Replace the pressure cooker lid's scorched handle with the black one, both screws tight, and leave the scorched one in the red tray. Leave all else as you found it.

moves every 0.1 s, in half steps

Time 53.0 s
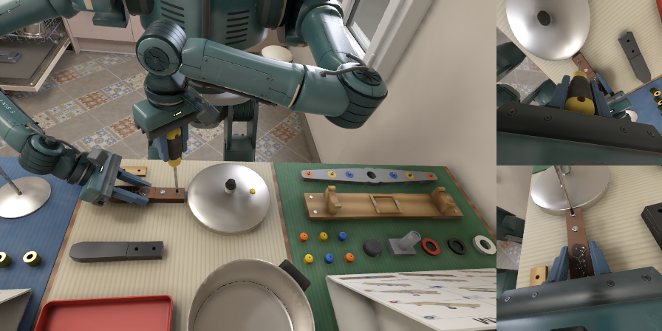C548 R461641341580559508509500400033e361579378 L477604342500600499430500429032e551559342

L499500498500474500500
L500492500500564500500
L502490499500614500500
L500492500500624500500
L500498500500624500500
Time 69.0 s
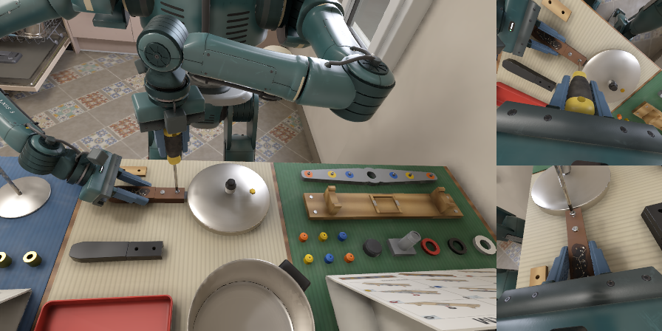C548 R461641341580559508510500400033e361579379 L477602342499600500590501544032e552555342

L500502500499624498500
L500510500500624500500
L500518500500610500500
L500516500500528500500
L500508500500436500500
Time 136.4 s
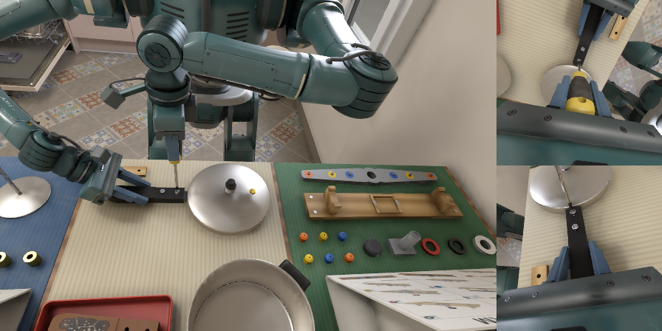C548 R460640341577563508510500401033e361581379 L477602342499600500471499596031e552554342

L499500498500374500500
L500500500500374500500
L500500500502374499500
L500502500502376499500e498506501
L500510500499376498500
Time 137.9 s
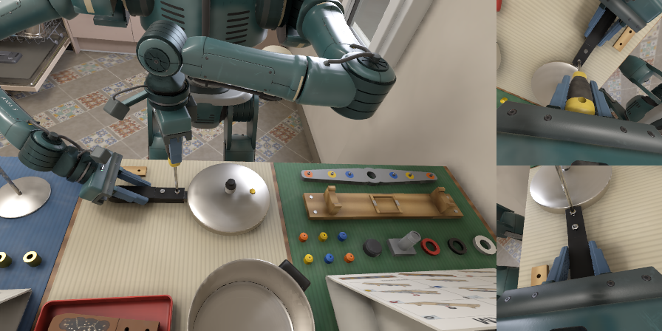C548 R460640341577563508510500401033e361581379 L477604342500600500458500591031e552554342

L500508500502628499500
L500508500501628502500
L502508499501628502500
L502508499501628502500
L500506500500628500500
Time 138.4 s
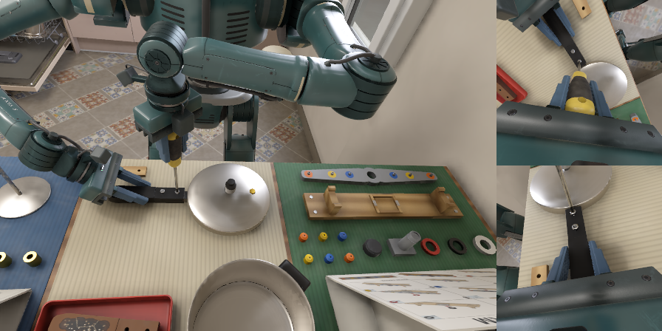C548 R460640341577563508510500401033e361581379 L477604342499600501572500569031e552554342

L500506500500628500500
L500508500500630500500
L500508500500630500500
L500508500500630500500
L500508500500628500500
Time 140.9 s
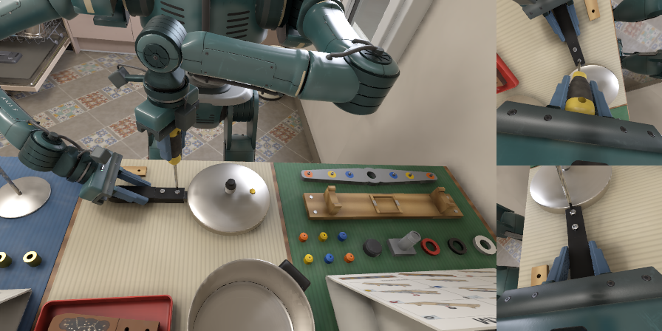C548 R460640341577563508510500401033e361581379 L477603342500600501537500593031e552552342

L500500500500374500500
L500500500500374500500
L500500500500374500500
L500500500500374500500
L500500500500374500500
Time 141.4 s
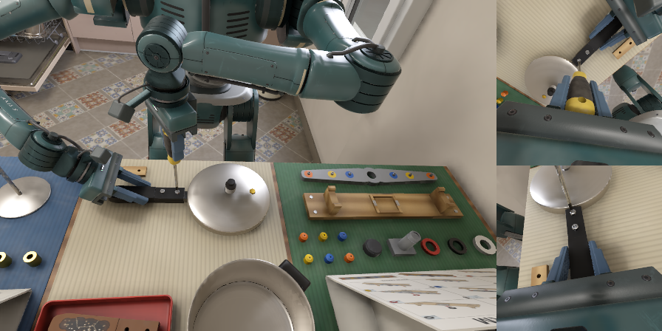C548 R460640341577563508510500401033e361581379 L477603342499600500441499580031e552551342

L500500500500374500500
L500502500500374500500
L500510500502374499500
L500518500502392499500
L500516500500474500500
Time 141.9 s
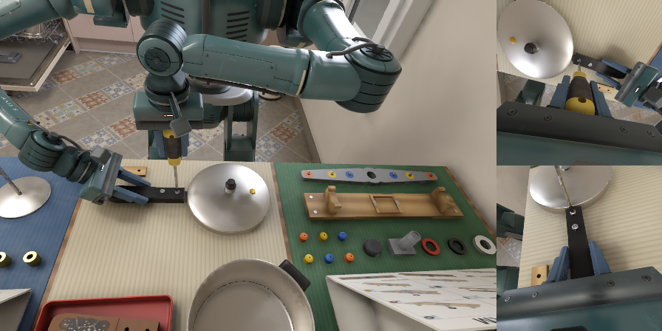C548 R460640341577563508510500401033e361581379 L477604342499600500403500474031e552551342

L500508500500564500500
L500506500500616500500
L500508500500628500500
L500506500500628500500
L500506500500628500500
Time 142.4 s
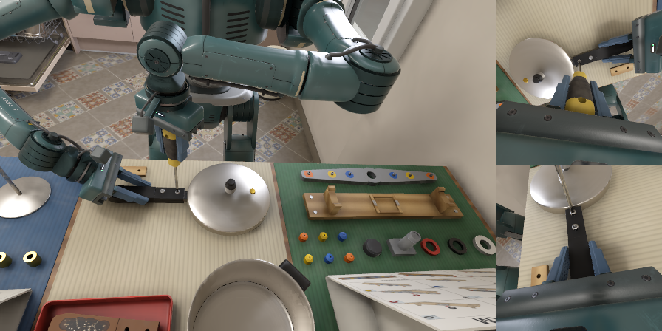C548 R460640341577563508510500401033e361581379 L477605342500600500411500545031e552551342

L500506500503630501500
L500506500503628501500
L500506500503628501500
L500506500500628500500
L500506500500630500500
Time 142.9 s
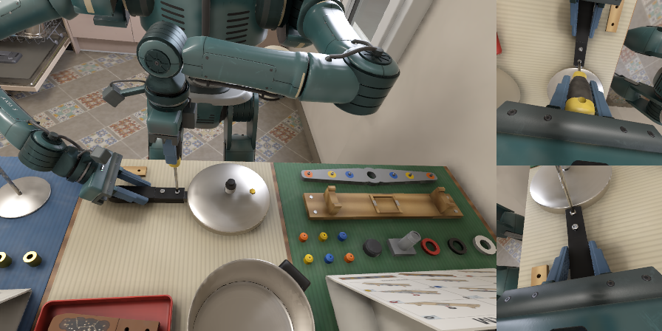C548 R460640341577563508510500401033e361581379 L477605342499600500513500599031e552552342

L500506500502628499500
L500506500502628499500
L500506500503628501500
L501506502501630502500
L501506502500630500500
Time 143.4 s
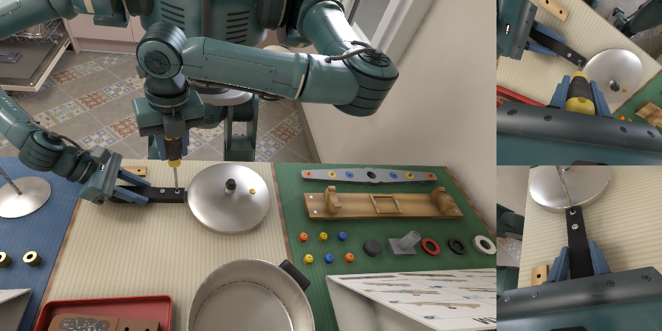C548 R460640341577563508510500401033e361581379 L477605342499600501591500542031e552553342

L500506500500630500500
L500506500502628499500
L500506500502628499500
L500506500500628500500
L500506500500628500500
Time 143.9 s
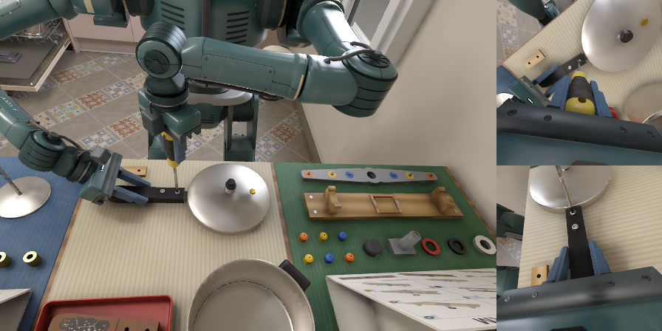C548 R460640341577563508510500401033e361581379 L477605342500600501569501428031e552553342

L500506500500612500500
L500496500500530500500
L500488500500438500500
L500486500500388500500
L500492500500376500500
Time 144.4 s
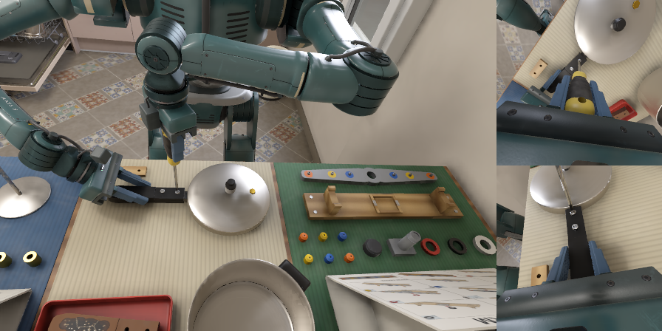C548 R460640341577563508510500401033e361581379 L477603342500600500559501420031e552552342

L500498500502374499500
L500500500502374499500
L500500500500374500500
L500500500500374500500
L501500497500374500500
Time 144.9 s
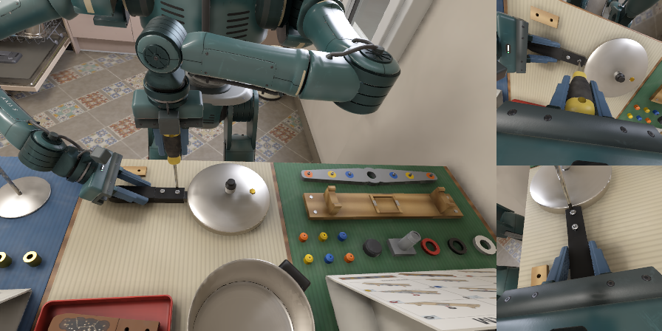C548 R460640341577563508510500401033e361581379 L477603342499600501596500529031e552551342

L501500497500374500500
L500500500500374500500
L500500500500374500500
L500500500502374499500
L500500500502374499500
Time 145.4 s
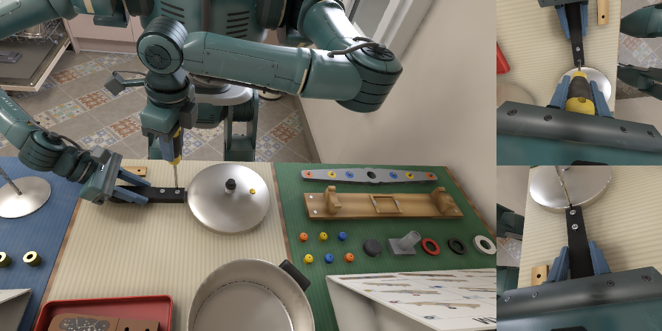C548 R460640341577563508510500401033e361581379 L477603342499600501515499599031e553551342

L500500500499374498500
L500500500499376498500e500488500
L500500500500376500500
L500500500500374500500
L500500500500374500500
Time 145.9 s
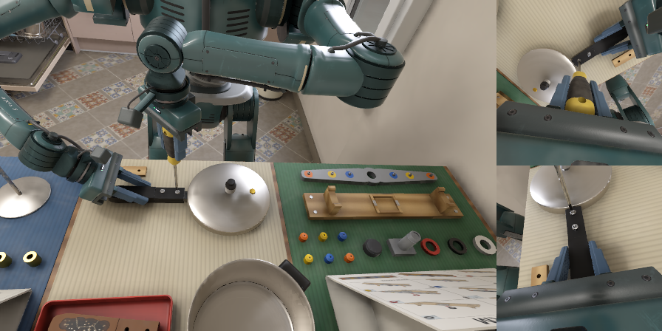C548 R460640341577563508510500401033e361580379 L477603342499600500418499557031e553549342

L500500500500374500500
L500510500500374500500
L499518498502382499500
L499516498502424499500
L500506500500470500500
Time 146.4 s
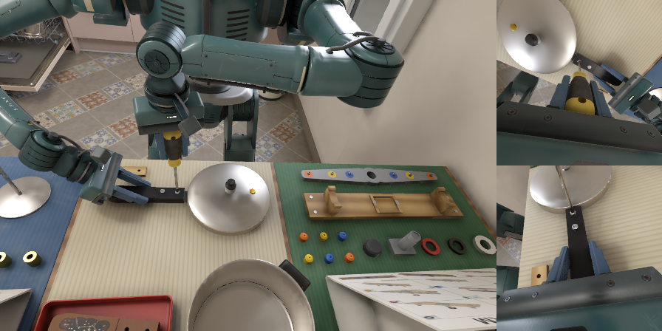C548 R460640341577563508510500401033e361580379 L477605342500600501407500462031e552549342

hold
L500506500500500500500
hold
L500506500500510500500
L500506500500552500500
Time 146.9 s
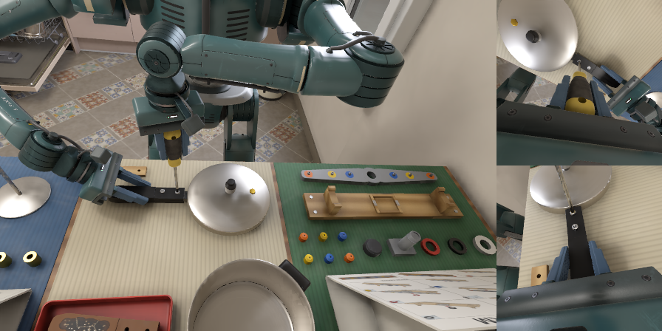C548 R460640341577563508510500401033e361580379 L477605342500600500408500461031e552549342

L500506500500596500500
L500506500500622500500
L500506500500628500500
L500506500501628502500
L500506500501628502500
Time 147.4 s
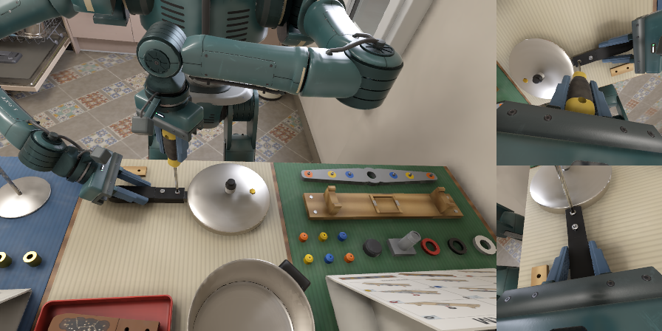C548 R460640341577563508510500401033e361580379 L477605342499600500417500555031e552550342

L500506500500628500500
L500506500500628500500
L500506500500630500500
L500506500503628501500
L500506500502628499500
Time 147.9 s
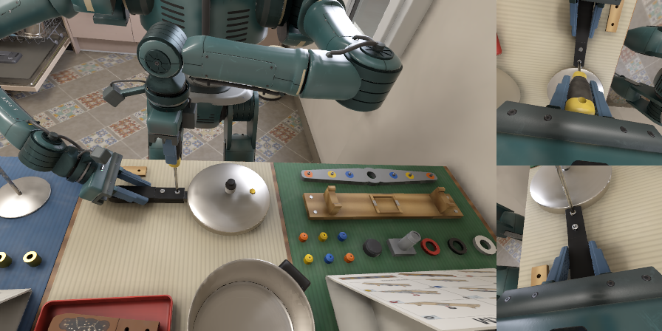C548 R460640341577563508510500401033e361580379 L477605342499600500513500599031e552550342

L500506500500628500500
L500506500500630500500
L500506500503630501500
L500506500502628499500
L500506500500628500500
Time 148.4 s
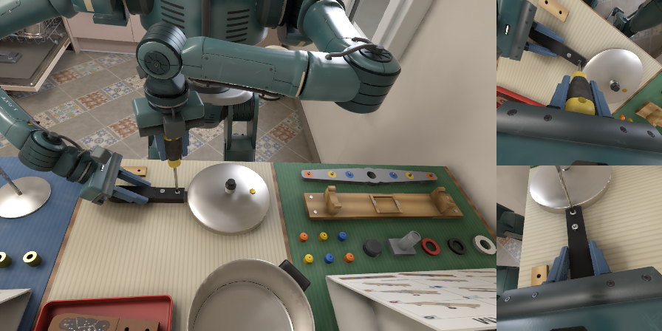C548 R460640341577563508510500401033e361580379 L477605342500600501595500531031e552551342

L500506500500628500500
L500506500500628500500
L500506500500628500500
L500506500500630500500
L500506500500630500500
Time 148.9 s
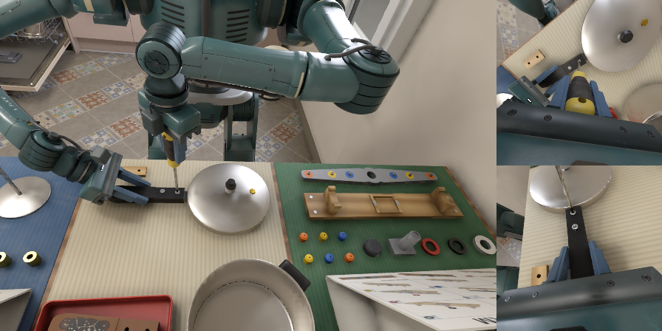C548 R460640341577563508510500401033e361580379 L477605342500600501577501436031e552552342

L500504500500612500500
L500496500500530500500
L500486500500438500500
L500486500500388500500
L500494500500376500500
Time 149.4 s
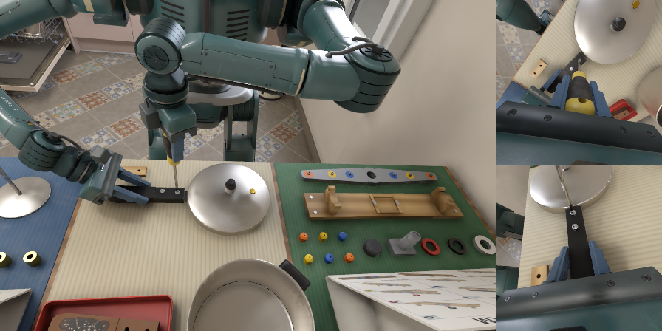C548 R460640341577563508510500401033e361580379 L477603342500600500568500426031e552551342

L500500500500374500500
L502500499500374500500
L502500499502374499500
L500500500502374499500e503486501
L500500500500374500500
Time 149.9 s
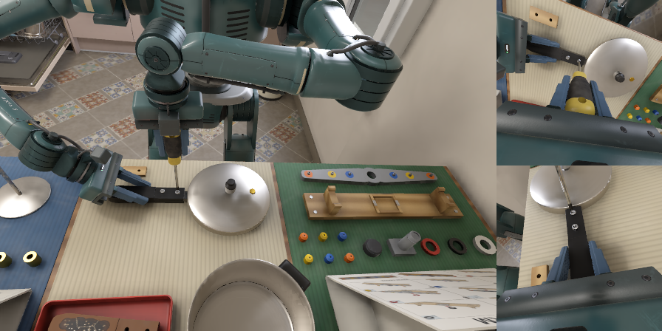C548 R460640341577563508510500401033e361581379 L477603342500600501596500530031e552549342

L500498500500374500500
L500498500500374500500
L499500498500374500500
L500500500500376500500
L500500500500374500500
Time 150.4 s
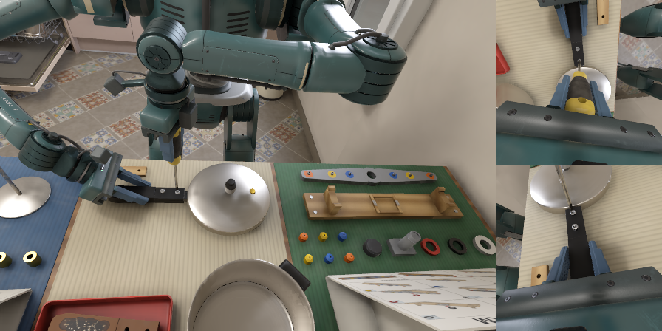C548 R460640341577563508510500401033e361581379 L477603342499600501515499599031e553547342

L500500500499374498500
L500500500499374498500
L500500500500374500500
L500500500500374500500
L499500498500374500500
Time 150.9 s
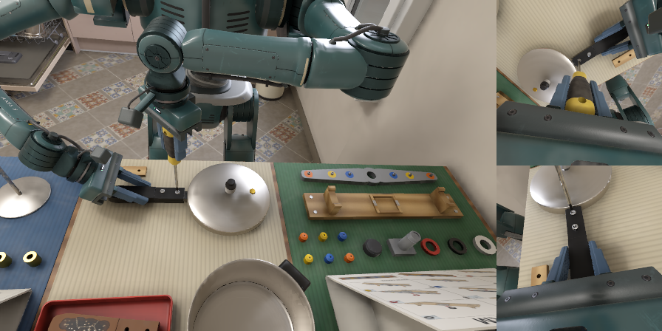C548 R460640341577563508510500401033e361581379 L477603342499600500417500556031e552545342

L499502498500374500500
L500510500500374500500
L500518500500390500500
L500514500500474500500
L500508500500566500500
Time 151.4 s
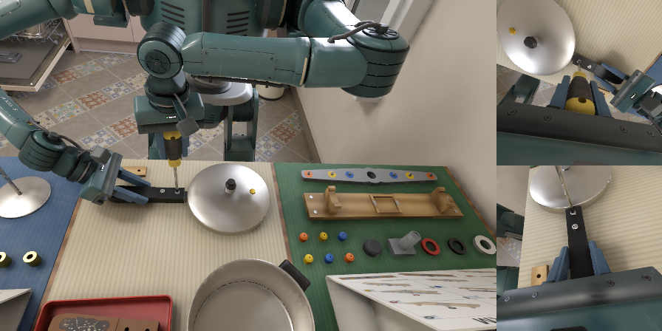C548 R460640341577563508510500401033e361581379 L477605342499600500403499474031e552545342

L500506500500616500500
L500506500500626500500
L500506500500628500500
L500506500500628500500
L500506500502628499500
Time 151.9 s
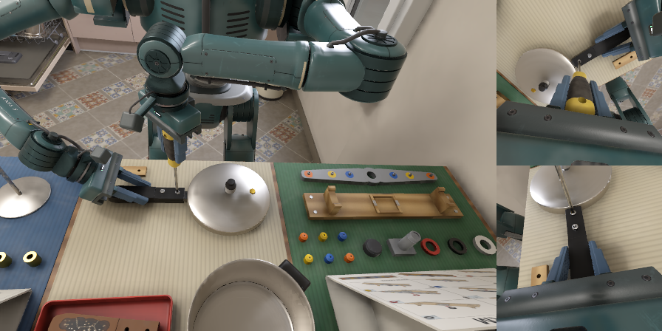C548 R460640341577563508510500401033e361581379 L477605342499600500431500572031e552547342

L502506499502628499500
L502506499502630499500
L502506499500630500500
L500506500500628500500
L500506500500628500500
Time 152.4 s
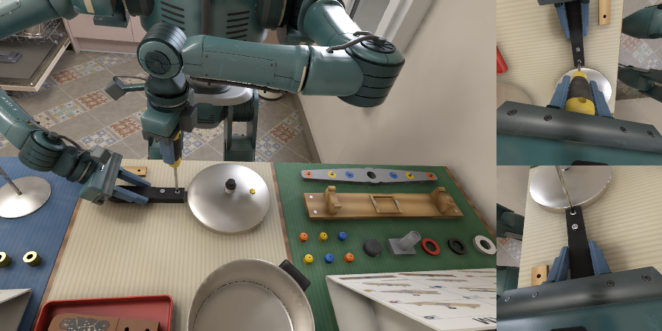C548 R460640341577563508510500401033e361581379 L477605342499600500524500597031e552549342

L500506500500630500500
L500506500502630499500
L500506500502628499500
L500506500502628499500
L502506499500628500500
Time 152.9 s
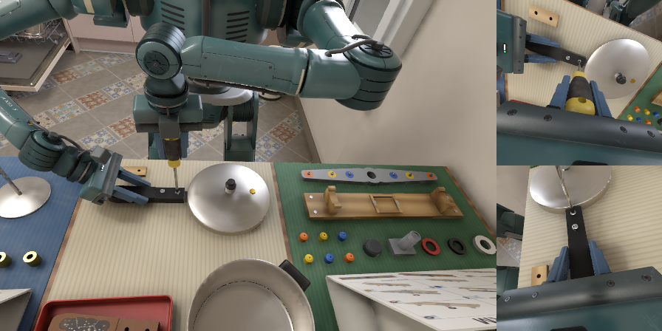C548 R460640341577563508510500401033e361581379 L477605342500600501598500520031e552550342

L500506500500628500500
L500506500500628500500
L500506500500630500500
L500506500500630500500
L500506500500620500500
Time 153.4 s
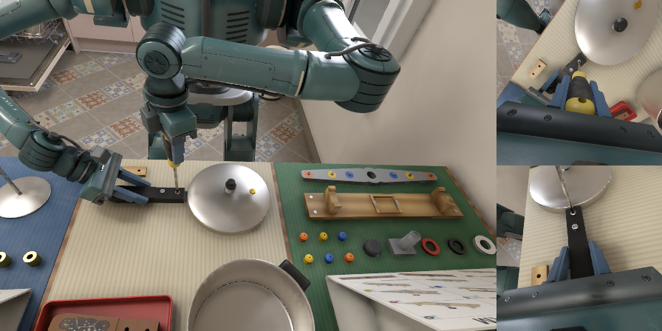C548 R460640341577563508510500401033e361581379 L477605342500600500551500414031e552551342

L500506500500578500500
L500506500500534500500
hold
hold
L500496500502452499500e500492500
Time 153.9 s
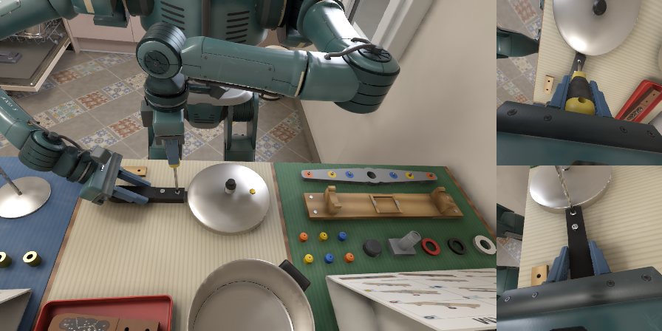C548 R460640341577563508510500401033e361581379 L477605342500600500519500402031e552551342

L499486498502402499500
L500486500500376500500
L500494500500376500500
L500498500500376500500
L499500498500374500500
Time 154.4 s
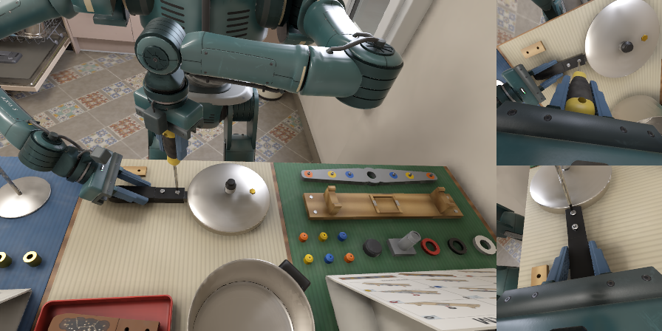C548 R460640341577563508510500401033e361580379 L477603342500600501593500463031e552549342

L500500500500374500500
L502500499500374500500e503490501
L502500499500374500500
L500500500500374500500
L500500500500374500500
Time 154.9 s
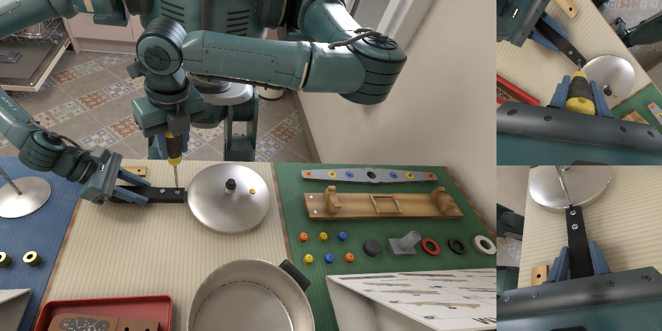C548 R460640341577563508510500401033e361580379 L477603342499600501574500568031e552547342

L500500500500374500500
L500500500500374500500
L500500500500374500500e496484502
L500498500500374500500
L500498500500374500500
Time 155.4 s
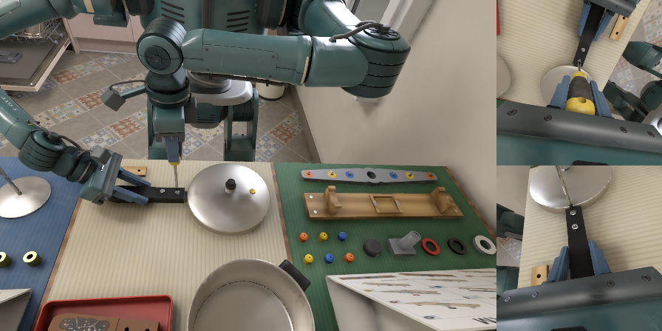C548 R460640341577563508510500401033e361581379 L477603342499600500471500596031e552544342

L500500500500374500500
L499500498500374500500
L499500498500374500500
L500502500502374499500
L500510500502376499500
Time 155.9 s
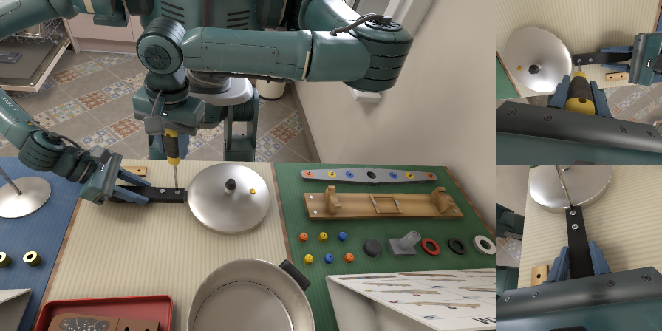C548 R460640341577563508510500401033e361581379 L477603342499600500401499515031e552542343

L500518500500390500500
L500514500500464500500
L500506500500546500500
L500506500500592500500
L500506500500602500500
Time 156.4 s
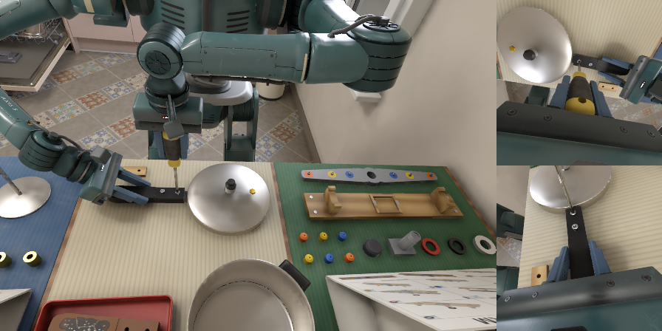C548 R460640341577563508510500401033e361581379 L477605342500600500400500503031e552543343

L500506500500602500500
L500506500500602500500
L500506500500604500500
L502506499500604500500
L502506499501606502500
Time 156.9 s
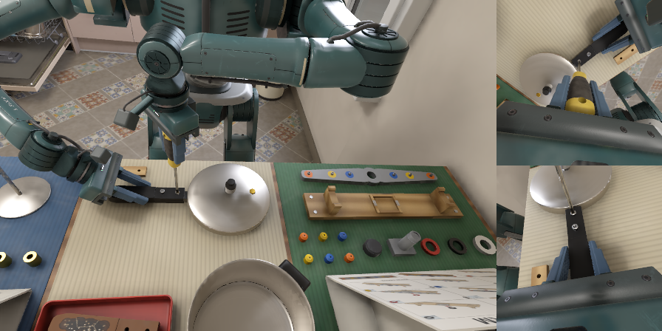C548 R460640341577563508510500401033e361581379 L477605342500600500432500573031e552545342

L502506499500600500500
L500506500500568500500
hold
hold
hold
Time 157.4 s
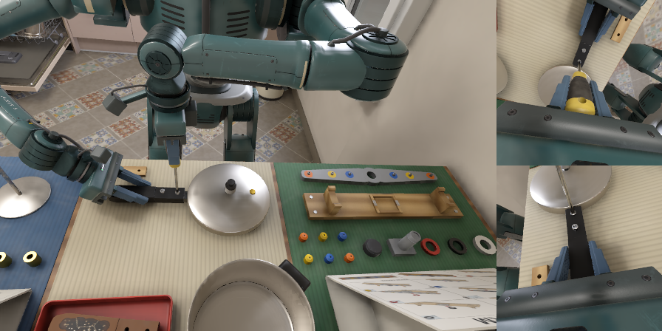C548 R460640341578563507509500400033e361580380 L477605342499600500478500598031e552546342

L500506500500536500500
L500506500500558500500
L500506500500548500500
hold
hold
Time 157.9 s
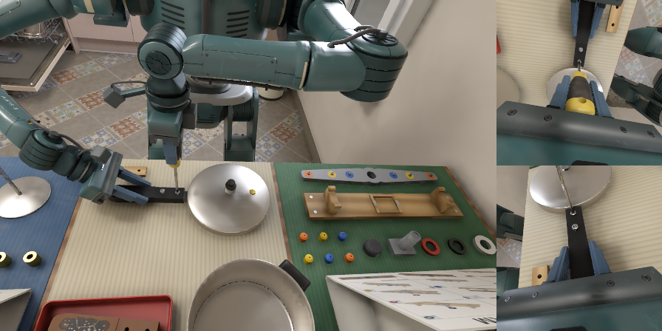C548 R460640341578563507509500400033e361580380 L477605342499600500502500600031e552546342

hold
L500484500500498500500e501482502
L500466500500482500500
L495464498502444499500
L490486498502410499500
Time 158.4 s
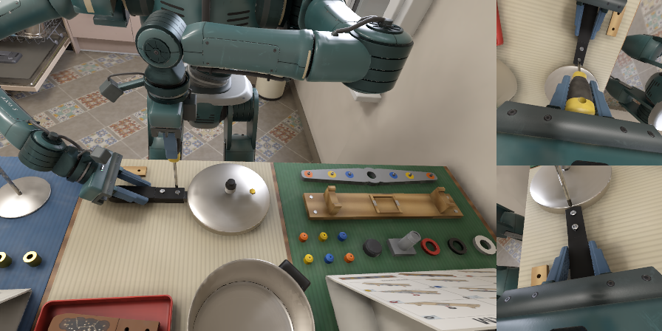C548 R460640341577563508510500401033e361581379 L477600342499600500484500599031e552542343

L488498499500394500500
L488500499500392500500
L488500499500392500500
L488500499500392500500
L487500499500390500500
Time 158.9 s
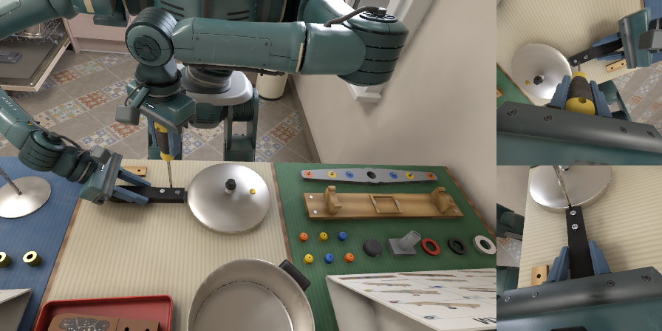C548 R460640341577563508510500401033e361581379 L473600341499600500410499544031e549540343

L488500499500390500500
L488500499500390500500
L488500499500392500500
L488500499502392499500
L488500499502390499500
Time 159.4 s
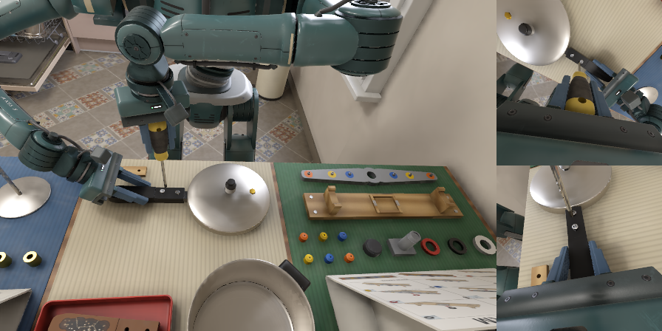C548 R460640341577563508510500401033e361581379 L470600341499600500413500450031e545536343

L488500499500390500500
L488500499500398500500
L493500499500434500500
hold
L500500500500496500500
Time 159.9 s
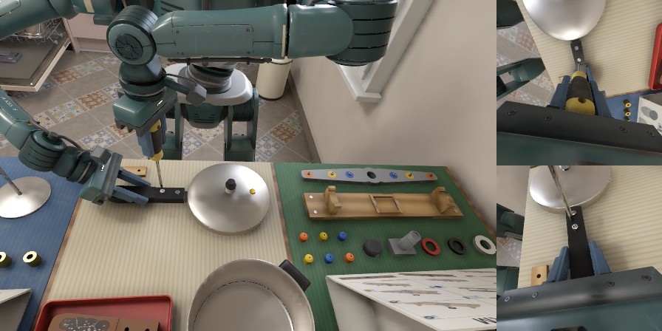C548 R460640341577563508510500401033e361581379 L468600341500600500464500407031e543534344

hold
L500500500500498500500
L500510500500492500500
L500520500500486500500
L500524500500488500500
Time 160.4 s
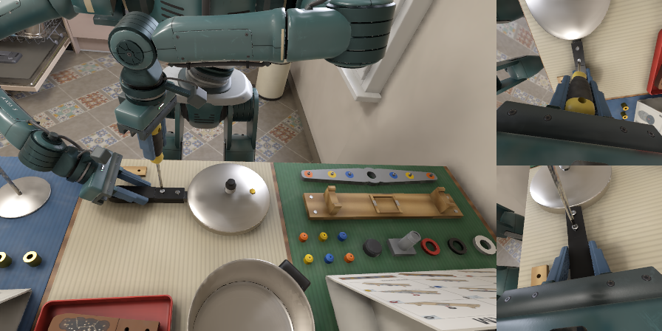C548 R460640341577563508510500401033e361581379 L468603341500600500471500404031e543534343

L502520499500504500500
L500512500500548500500
L500506500500594500500
L499506498500620500500
L500506500500626500500
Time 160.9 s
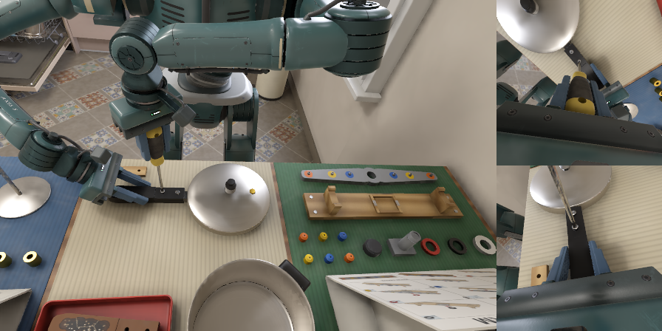C548 R460640341577563508510500401033e361581379 L468604341500600500419500441031e543537343

L500506500500626500500
L500506500500626500500
L502506499500624500500
L502506499501624502500
L502506499502626499500
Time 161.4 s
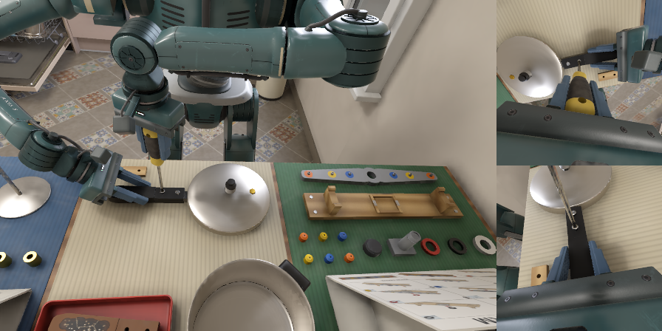C548 R460640341577563508510500401033e361581379 L468604341499600500411499546031e544541342

L500506500500626500500
L500506500500626500500
L500506500500626500500
L500506500500626500500
L500506500500626500500
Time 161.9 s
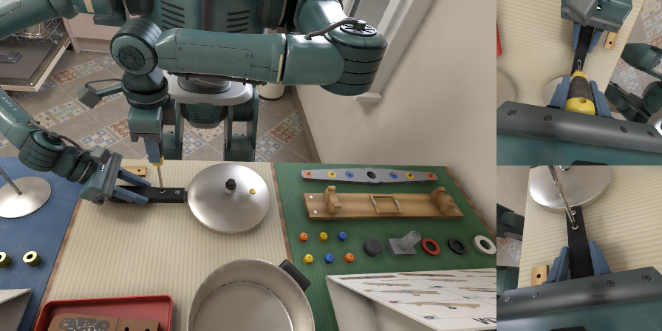C548 R460640341577563508510500401033e361581379 L468604341499600500490500600031e544544342

L500506500502626499500
L499506498502626499500
L502506499500626500500
L502506499500626500500
L502506499500626500500
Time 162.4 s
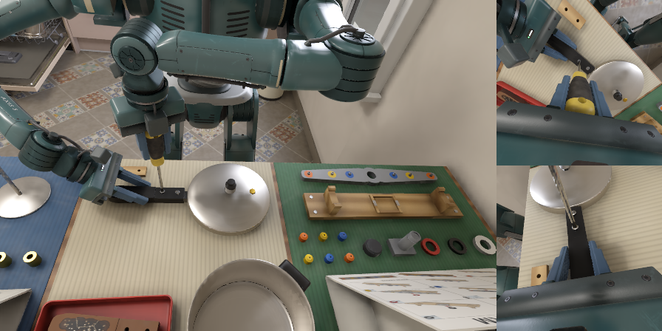C548 R460640341577563508510500401033e361581379 L468604341499600500590501543031e544547341

L499506498500626500500
L500506500500624500500
L500506500500624500500
L500506500500626500500
L499506498500628500500
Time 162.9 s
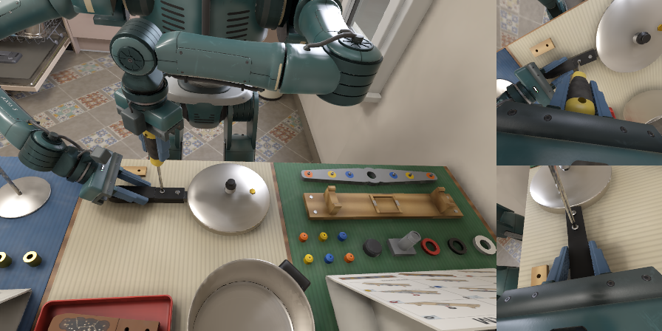C548 R460640341577563508510500401033e361581379 L468604341499600500579501439031e544549341

L500506500500626500500
L500504500500610500500
L500496500500526500500
L499486498500436500500e498484501
L499486498500386500500e496478502
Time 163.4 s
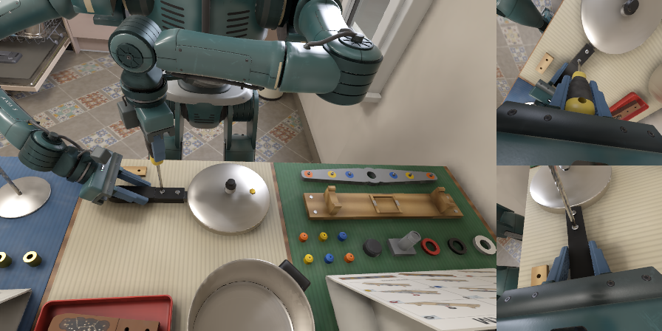C548 R460640341577563508510500401033e361581379 L468603341500600500564500423031e544548341

L500492500500376500500
L500500500502376499500
L502498499502374499500
L500500500500374500500
L500500500500374500500
